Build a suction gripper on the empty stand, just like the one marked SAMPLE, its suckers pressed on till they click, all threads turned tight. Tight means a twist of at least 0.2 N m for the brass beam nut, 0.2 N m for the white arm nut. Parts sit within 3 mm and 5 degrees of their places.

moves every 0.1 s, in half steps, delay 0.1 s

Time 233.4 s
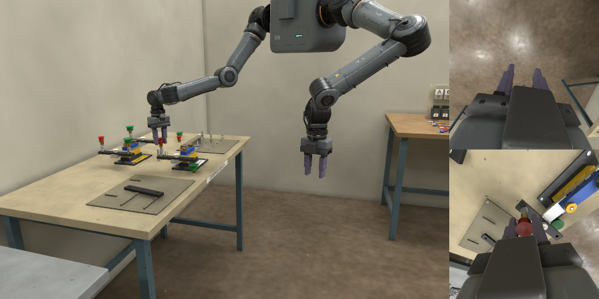C516 R422601639500600500583500556032e501527660 L576603526500600500423500564041e636491511

R500510500
R500510500
R500508500
R500504500
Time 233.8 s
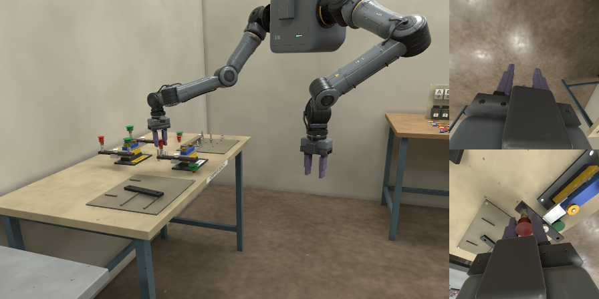C516 R421603639500600500583500556032e501526660 L576603526500600500423500564041e636490511

R500500500
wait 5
R500506500
R501510498
R503514499
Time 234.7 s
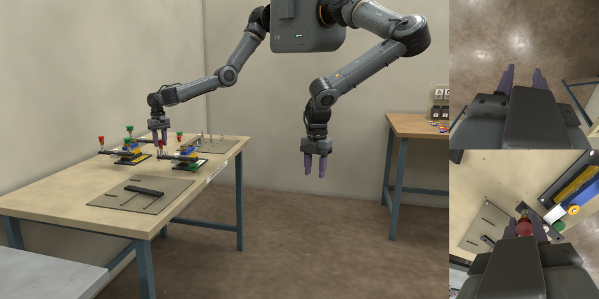C516 R421603639500600500583500556032e501526660 L576603527500600500423500564041e636490511

R503518499
R504520501
hold
hold
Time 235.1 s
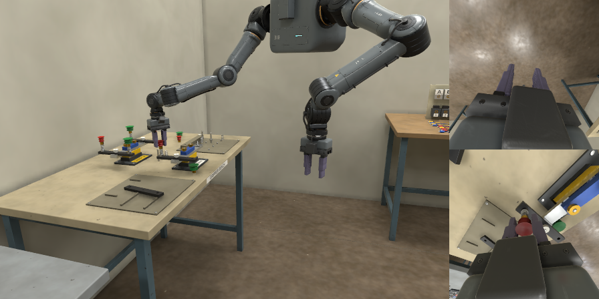C516 R421604639500600500583500556032e500526660 L576603527500600500423500564041e635491511

R506518502
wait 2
R506514502
R506510502
R506506502
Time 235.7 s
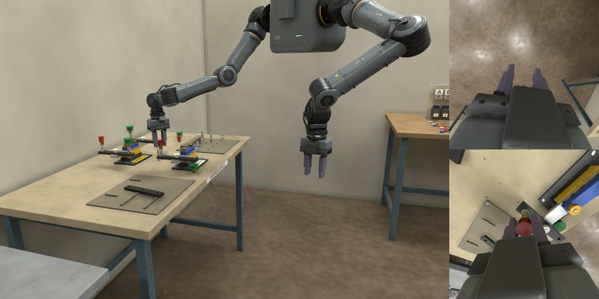C516 R421604639500600500583500556032e501526660 L576603526500600500423500564041e636491511

R506502502
hold
hold
R504502501501500498513
hold
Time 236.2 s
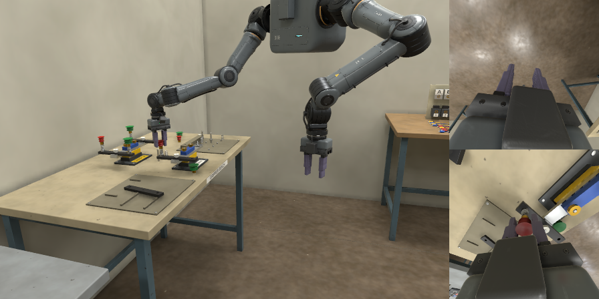C516 R421604639499600500583501556032e502527660 L576603526500600500423500564041e636490511

hold
hold
hold
hold
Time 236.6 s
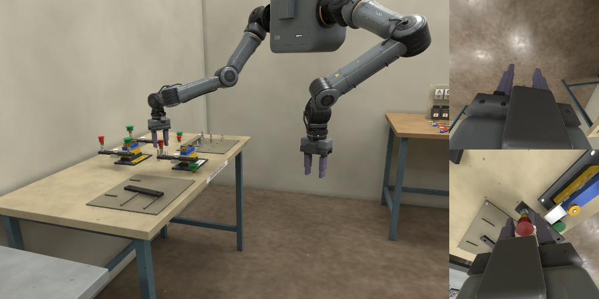C516 R422604639499600500583500556045e502527660 L576603526500600500423500564041e636490511

R498496499
R500480500
R499460502
R499446509
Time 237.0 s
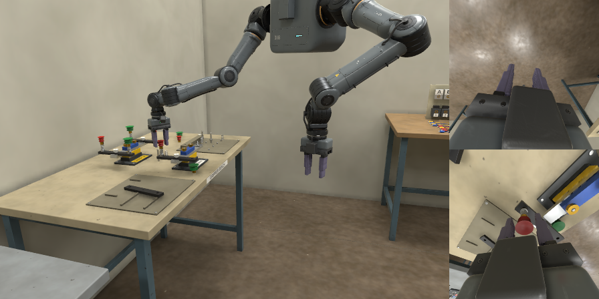C516 R422601639499600500583500556045e501527661 L576603526500600500423500564041e636490511

R501442517500500500483
R503456543
R505480571
R508504589
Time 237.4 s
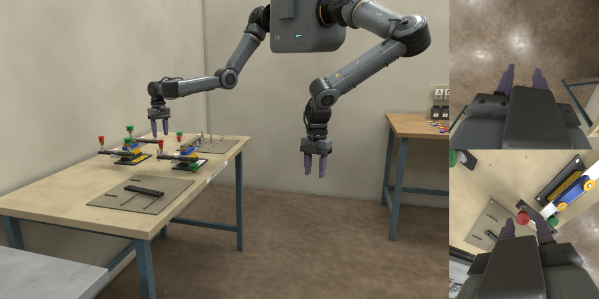C516 R422590646499600500583501556044e502531671 L576603526500600500423500564041e636490511

R509520595499500497500
R508526597
R506526598
R506526598
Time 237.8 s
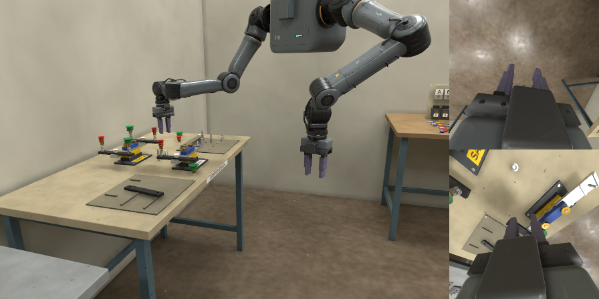C516 R424594667500600500583500556028e506536681 L576603526500600500423500564041e636490511

R506526595
R506526595
R506526595
R508526597
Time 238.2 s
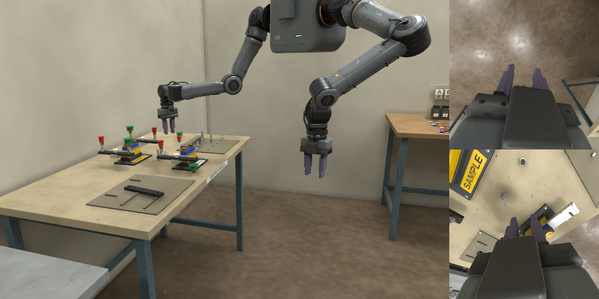C516 R426600688500600500583500556028e509538686 L576603526500600500423500564041e636490511

R508526597
R506526595
R506526595
R506524591
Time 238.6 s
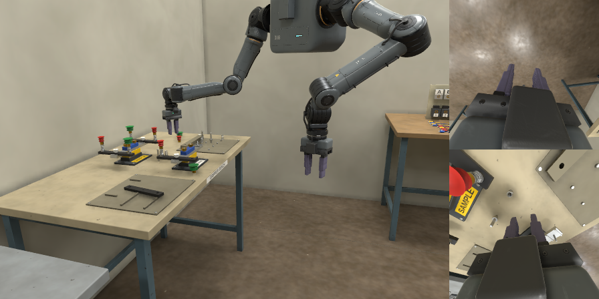C516 R427606709500600500583500556028e509538690 L576603526500600500423500564041e636490511

R506522584
R504518570
R504514555
R502510540
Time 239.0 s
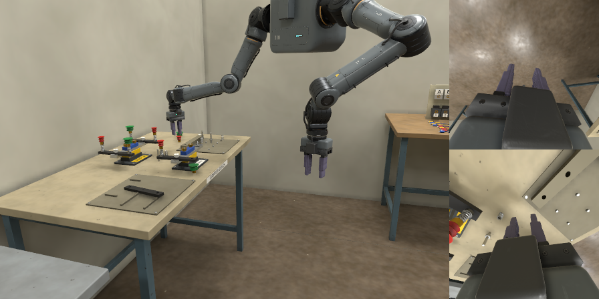C516 R429610727500600500583500556028e507537695 L576603526500600500423500564041e636490511

R502506526
R501502513
hold
hold
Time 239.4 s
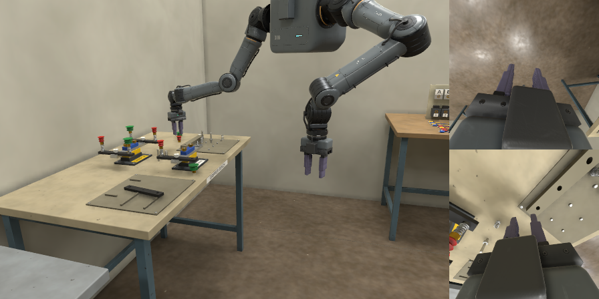C516 R429611732500600500583500556028e506536696 L576603526500600500423500564041e636491511

hold
B500500504
B500500515
B500500532
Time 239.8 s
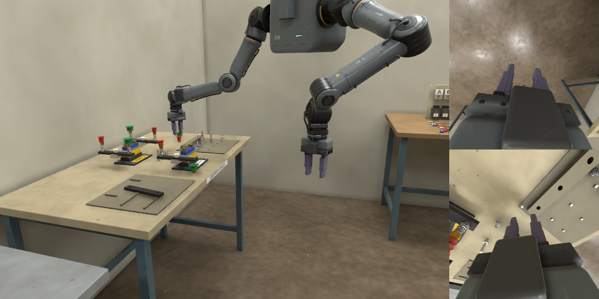C516 R428611729500600500582500557028e506536694 L578603526500600500422500563041e638491512

B500500547
B500500558
B500500565
B500500568
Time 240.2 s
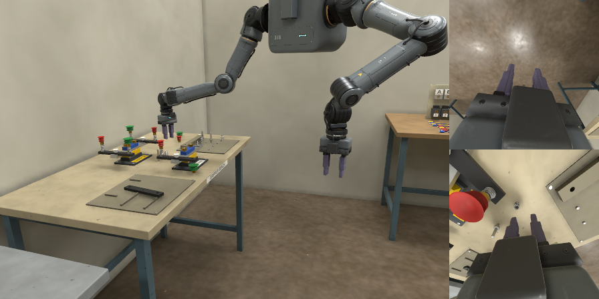C516 R416611700500600500571500570028e498536680 L598603526500600500413500549041e660491522

B500500566
B500500559
B500500549
R499500502 B500500535
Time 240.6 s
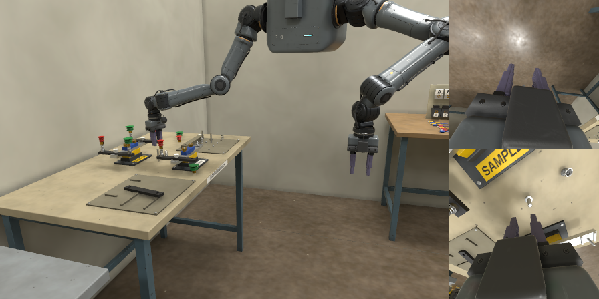C516 R409611668500600500557500582028e494536663 L620603530500600500405500532041e681490537

B500500519
hold
hold
hold
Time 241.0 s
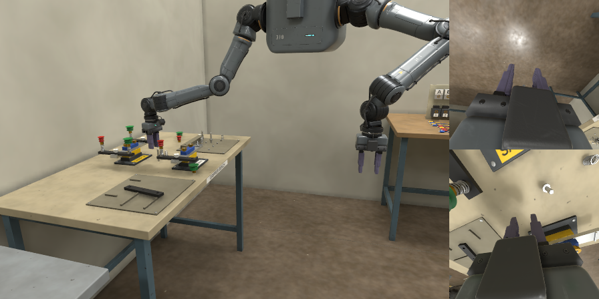C516 R408611662500600500554500584028e493536660 L624603531500600500404500529041e685490540

hold
hold
R499504516
R499506533
R500510553
